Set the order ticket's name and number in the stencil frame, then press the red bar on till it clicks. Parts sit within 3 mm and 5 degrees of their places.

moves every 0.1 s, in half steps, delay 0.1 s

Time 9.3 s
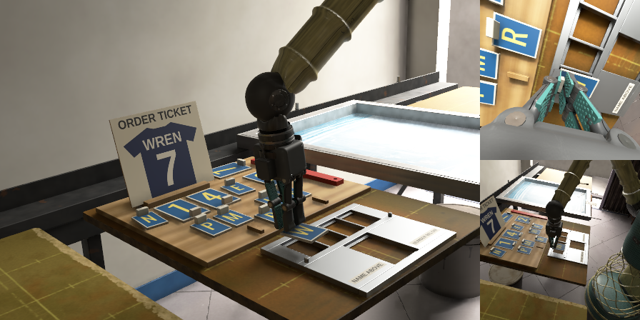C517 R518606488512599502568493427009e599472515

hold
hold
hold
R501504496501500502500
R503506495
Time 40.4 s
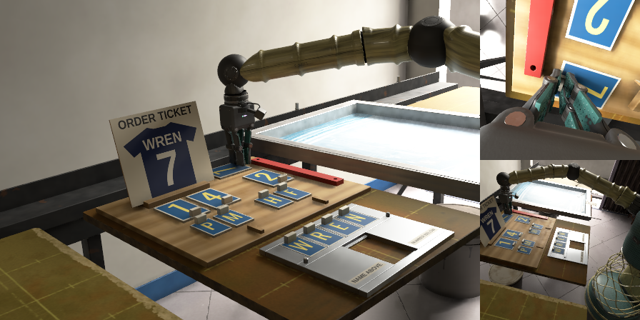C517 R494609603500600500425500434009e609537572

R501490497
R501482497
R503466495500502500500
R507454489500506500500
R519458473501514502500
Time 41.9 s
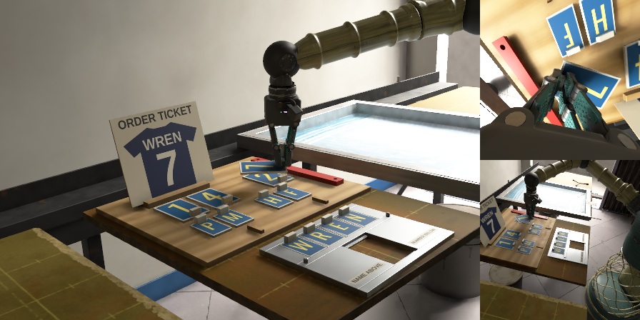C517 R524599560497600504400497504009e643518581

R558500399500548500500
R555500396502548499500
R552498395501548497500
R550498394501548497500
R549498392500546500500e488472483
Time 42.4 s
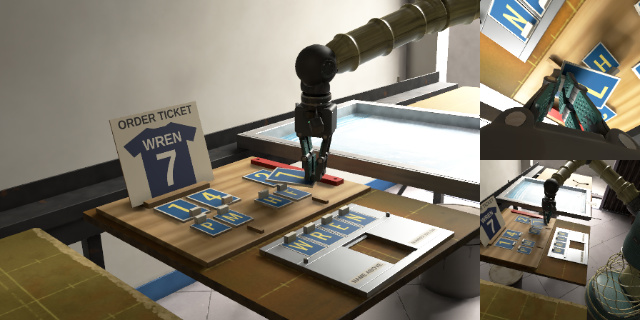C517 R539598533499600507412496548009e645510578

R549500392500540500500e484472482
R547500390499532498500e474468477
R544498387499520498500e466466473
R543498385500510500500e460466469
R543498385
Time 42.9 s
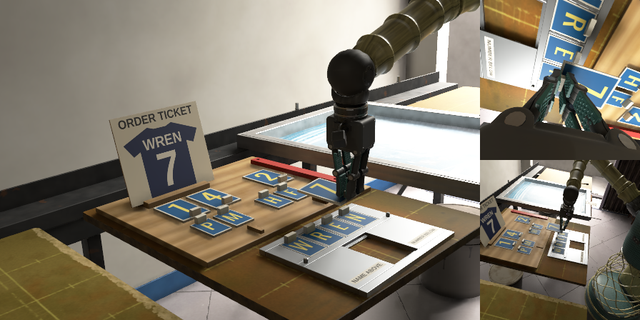C517 R553598503501600508430495571009e638501571

R541500386499502498500
R537500387
R535502394
R529514415
R520528439
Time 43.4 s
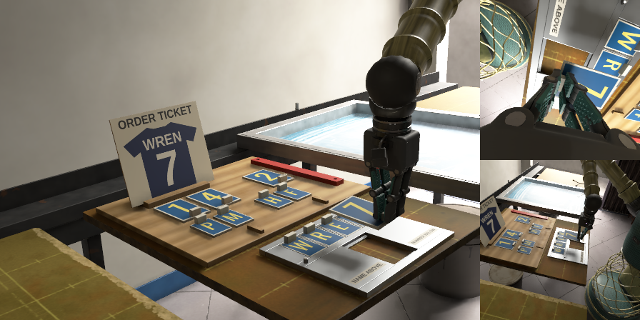C517 R564599474502600509431495572009e624491558

R509536463
R503536482
R503522495
R500508500
R500502500
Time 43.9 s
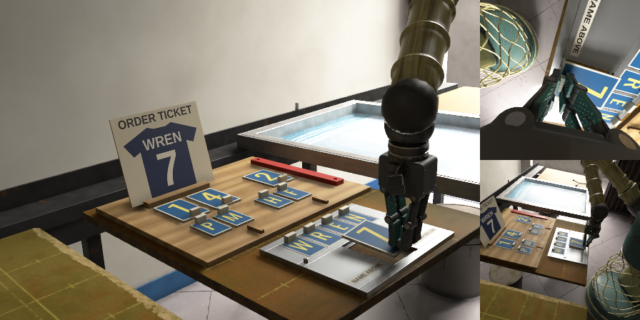C517 R566607468502600508431496572009e617492556

hold
hold
hold
R498506501498500501500
R499512503
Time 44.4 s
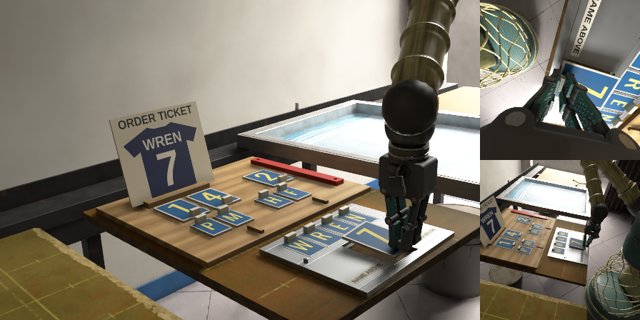C517 R566608467502600507431496572009e617493556

R501512502499498503500
R500508500
R501504496500500500500
R500504494
R499504496496500501500
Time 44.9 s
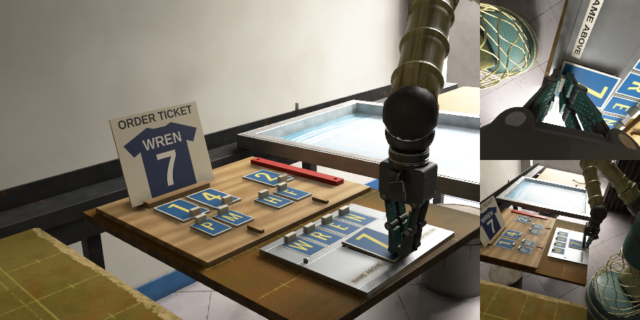C517 R566610467501600507430496572009e616494556

R500506500492500502500
R501508502490500503500
R499506504490500501500
R501502502e513522521
Re502512508
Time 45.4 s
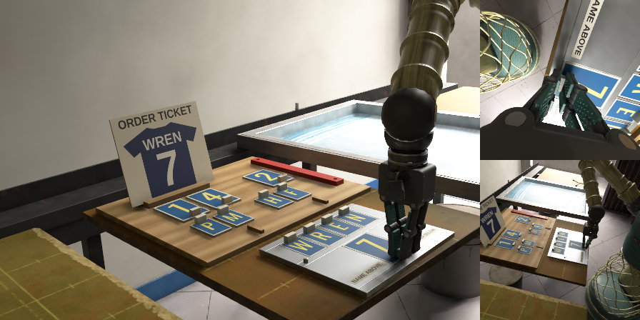C517 R566611468500600499431500572009e620499562

hold
R500500500500500500500
R500500500500500500518
hold
hold
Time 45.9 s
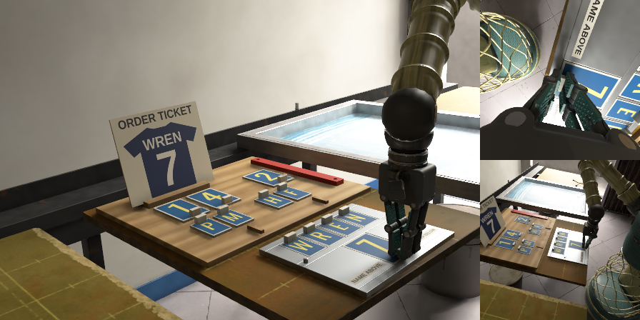C517 R566611468500600499430500572025e620499562

hold
hold
R500494500
R499486503
R495470512500506500500
R490454528500512500519
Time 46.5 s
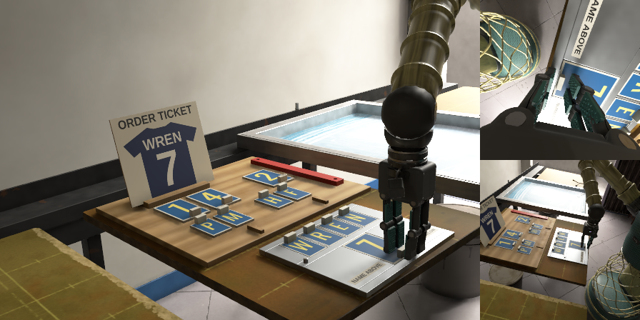C517 R566609469500600499431500572027e622498562

R482448554500520500500
R475454579500530500500
R471470598500538500500
R466486610502542499500
R463496615502544499500
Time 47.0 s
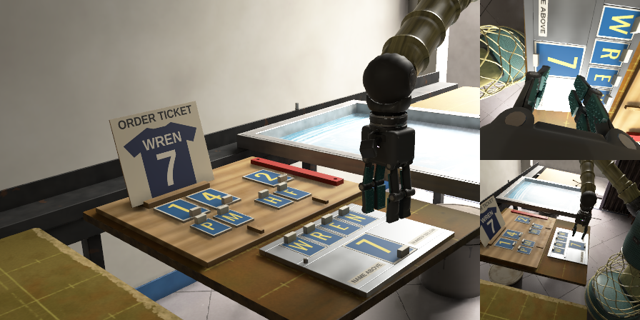C517 R560598488499600499453501588046e640500571

R463500615502544499500
R465502614502544499500
R463502613502544499500
R463502613502546499500e524522517
R463500615502546499500
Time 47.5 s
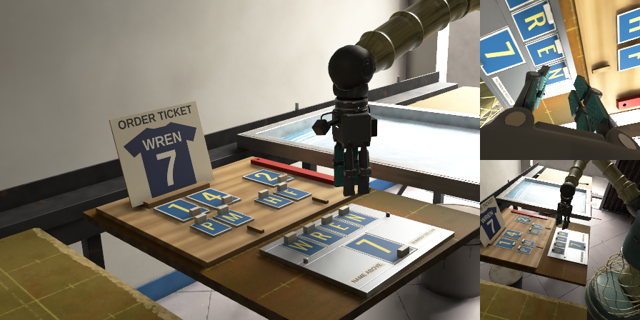C517 R549598520500600499493501600046e651506577

R464502617504544501500
R463502613504544501500
R463500613502544499500
R463500615502544499500
R463502615502544499500
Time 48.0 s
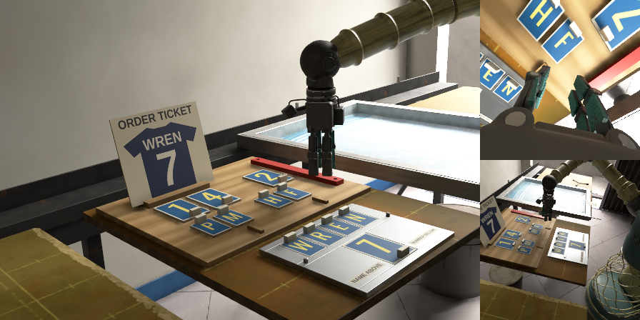C517 R539598552500600499534501594046e652509579

R463502613503544501500
R465500606504542501500
R470500596504538499500
R475500571502528499500
R482500548503520501500
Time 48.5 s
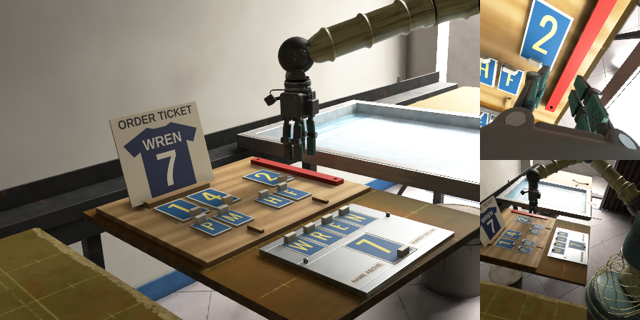C517 R530598580501600499567500574046e646511579

R491500524
hold
R498498501502502499500
hold
hold
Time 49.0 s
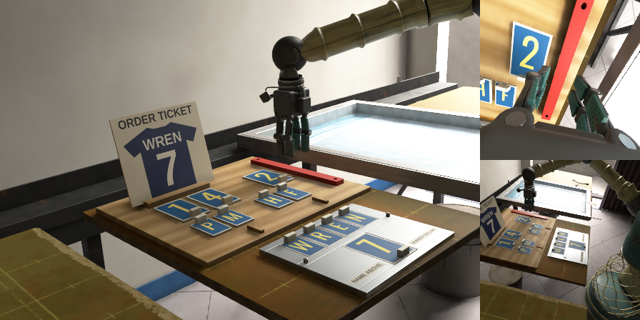C517 R528598585500600500572500569046e645511578

hold
hold
R499504498
R499510498
R501526497
R501540497
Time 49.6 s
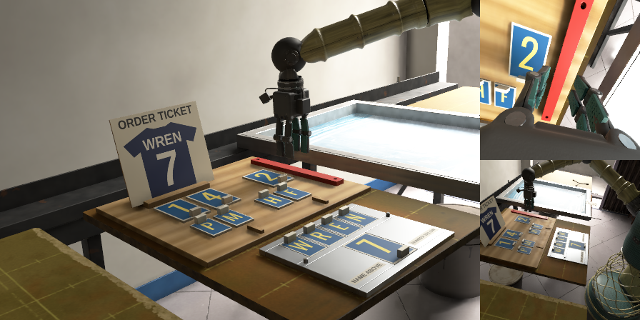C517 R528600585500600500572500569046e644512579

R501546497500502500500
R499544498
R499530498
R501514497500500500460
R501504497501500502460
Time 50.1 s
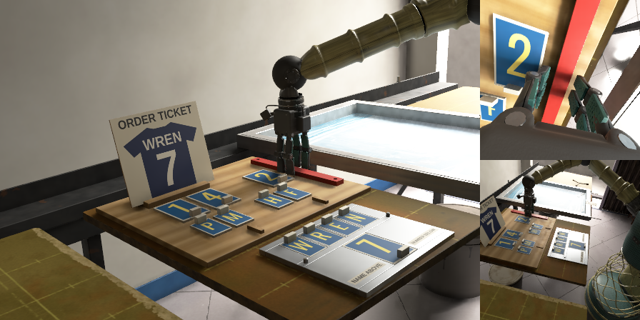C517 R528611585501600500573500569046e642516579

R499500498501500502460
R499498498500500500472
hold
R499492498
R501482497
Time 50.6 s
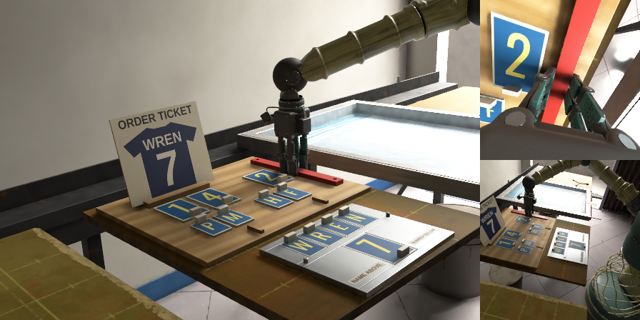C517 R528611585500600500573500569027e643516580

R502468487500494500500
R505460469500486500500
R509466443500474500500
R515480417500462500500
R519492397499452498500
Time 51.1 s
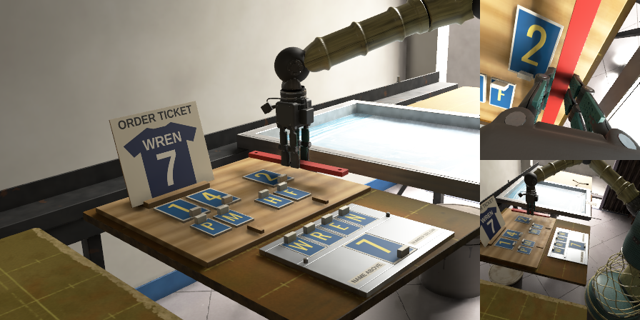C517 R530603576500600500562500579027e646512579

R520496386499448498500
R520498380498446501500
R520498380498444501500e495498497
R522498379497444499500
R520498380497444499500
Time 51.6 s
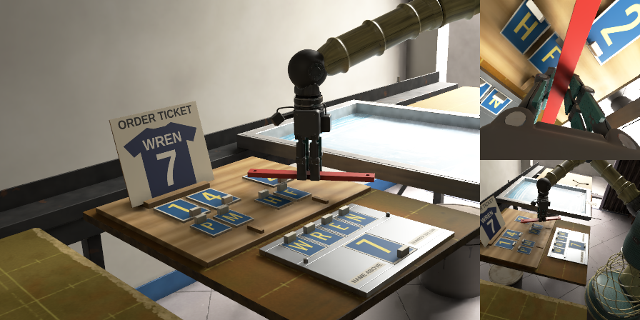C517 R536603544500600501515499599027e646509578

R520498378499444498500
R522498378500444500500
R520500378498444501500
R520500380497444499500
R520500384497446499500
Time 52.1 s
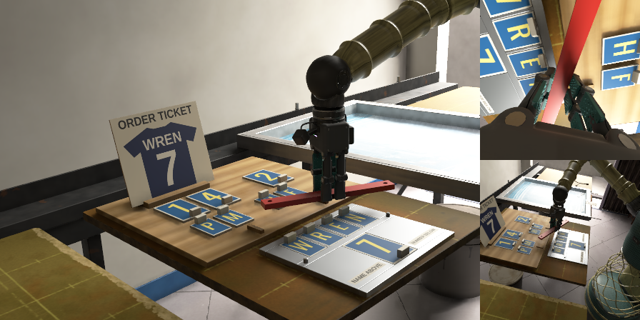C517 R542603512500600501463499593027e636504572

R518500391497450499500
R515504415497462499500
R510512440497472499500e467504488
R504522467498484501500e475514495
R501530485
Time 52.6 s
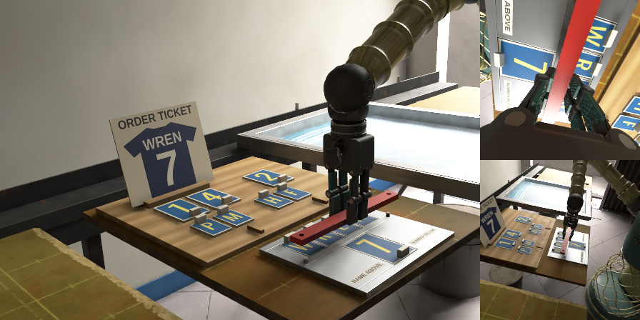C517 R546605489500600500431500573027e626503567

R501520496500498500500
hold
R500500500
hold
hold
hold
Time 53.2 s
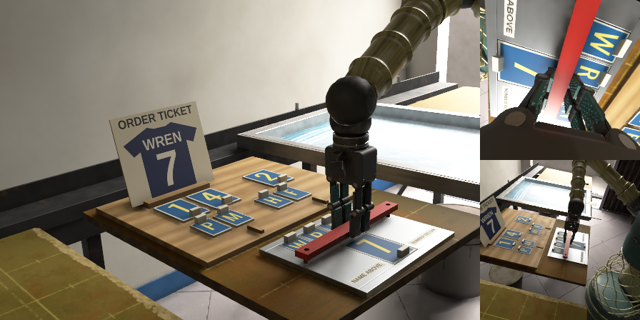C517 R546608488500600500430500572027e624504567

R500502500500502500500
R499504498
R499506498
R499506498
R500508500498500501500
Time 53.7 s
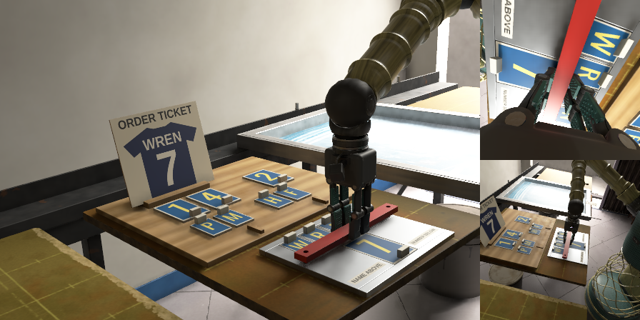C517 R546610488500600500431500572027e624505567

R502510499
R502510499
R500512500
R500516500
R501520502
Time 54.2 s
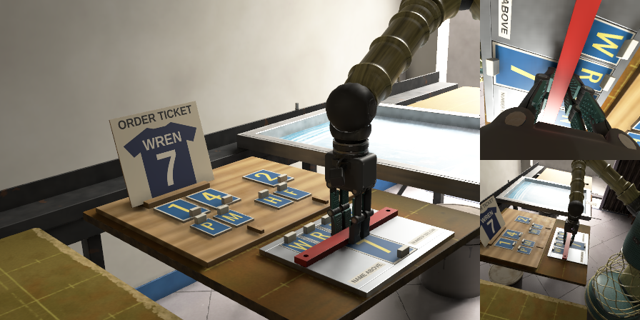C517 R546611487500600500431500572027e623505567

R501524502
R501528502
R501528502
hold
R501530502
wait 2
R503520501
R502512499
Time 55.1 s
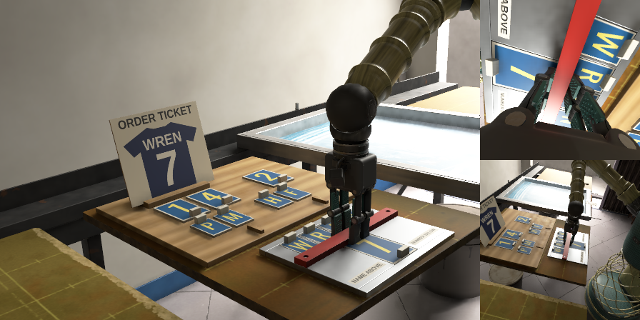C517 R546612487500600500431500572027e623506567

R502506499
R501498497
R501496497
hold
hold
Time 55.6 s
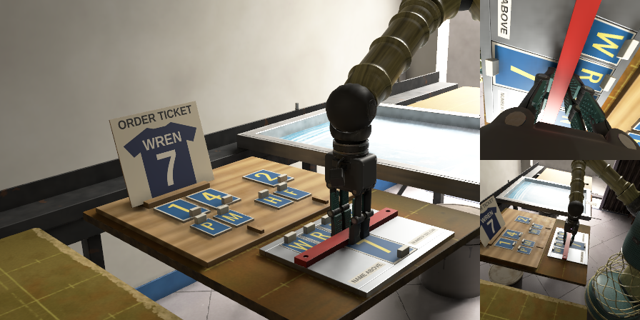C517 R546612487500600500431500572027e623505567

R501496497500500500519
hold
hold
hold
R500498500
R500494500
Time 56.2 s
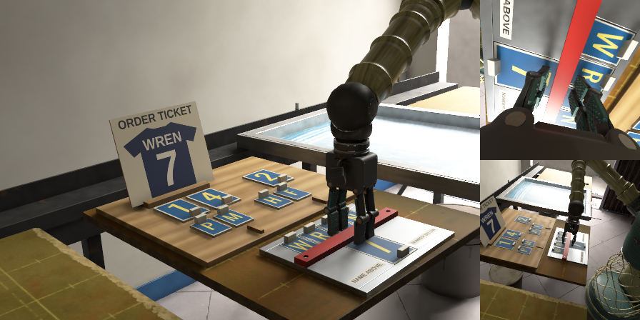C517 R547611487500600500431500572046e623505567

R500482500500500500540
R500466500500500500540
R500450500500500500540
R499436498499500498540
R499432498499500498522
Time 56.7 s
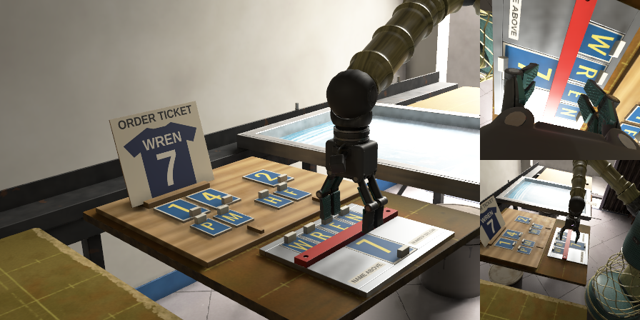C517 R547602487500600500431500572093e627501567

R500438500
R500452500
R499470498
R499484498
hold
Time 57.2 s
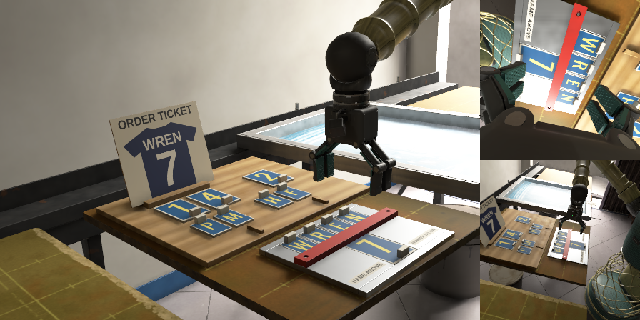C517 R547589487500600499431500572112e631497566

hold
hold
hold
hold
hold
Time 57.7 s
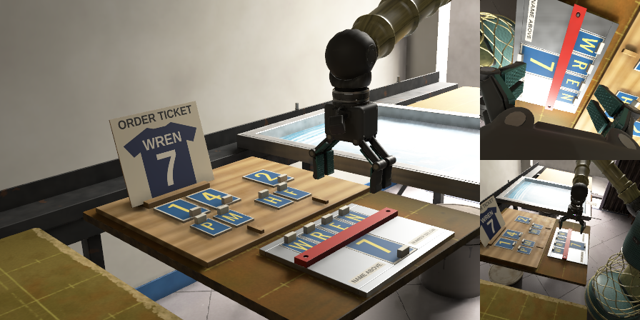C517 R547589487500600499431501572112e631497566

hold
hold
hold
hold
hold
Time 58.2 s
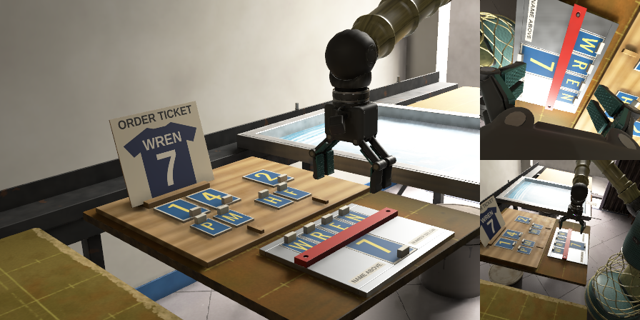C517 R547589487500600500431501572112e631497566

done
